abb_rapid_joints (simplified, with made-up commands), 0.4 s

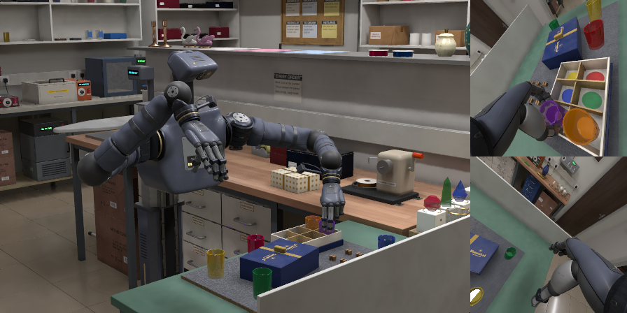R joints 85 54 -45 102 69 -103 36, 548 -308 356, 0 0 -100, 100 0 0, 96, tips 15 -12 123, 21 106 124, 4 106 125, -13 107 122, -28 104 102. L joints 62 65 -69 112 80 -53 -4, 505 227 81, 0 1 -100, -68 74 0, 44, tips 16 -14 124, 24 -74 126, 7 -74 126, -10 -43 55, -22 -42 51. Torso joints 690. Base. Camera 1796 -1343 737, -73 66 -21, 67 74 -1
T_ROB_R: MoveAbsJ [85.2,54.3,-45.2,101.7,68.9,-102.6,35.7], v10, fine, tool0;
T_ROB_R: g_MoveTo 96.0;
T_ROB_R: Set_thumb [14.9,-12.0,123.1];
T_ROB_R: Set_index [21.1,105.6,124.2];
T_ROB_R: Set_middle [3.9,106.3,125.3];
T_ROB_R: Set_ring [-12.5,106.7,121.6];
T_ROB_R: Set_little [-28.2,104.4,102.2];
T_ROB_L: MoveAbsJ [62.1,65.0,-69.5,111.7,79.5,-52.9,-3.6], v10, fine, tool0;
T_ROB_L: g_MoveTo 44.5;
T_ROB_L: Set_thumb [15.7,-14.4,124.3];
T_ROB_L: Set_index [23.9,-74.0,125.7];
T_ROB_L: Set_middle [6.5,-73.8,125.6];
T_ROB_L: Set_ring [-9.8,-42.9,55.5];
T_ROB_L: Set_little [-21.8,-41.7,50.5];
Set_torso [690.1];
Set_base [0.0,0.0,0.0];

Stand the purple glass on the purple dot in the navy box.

T_ROB_R: MoveAbsJ [85.2,54.3,-45.2,101.6,68.9,-102.6,35.7], v10, fine, tool0;
T_ROB_L: MoveAbsJ [62.0,65.0,-69.5,111.6,79.5,-52.8,-3.7], v10, fine, tool0;
T_ROB_L: g_MoveTo 47.9;
T_ROB_L: Set_thumb [15.7,-11.8,124.4];
T_ROB_L: Set_index [23.7,-76.3,125.5];
T_ROB_L: Set_middle [6.6,-75.9,125.7];
T_ROB_L: Set_ring [-10.0,-42.7,55.6];
T_ROB_L: Set_little [-21.5,-41.7,50.6];
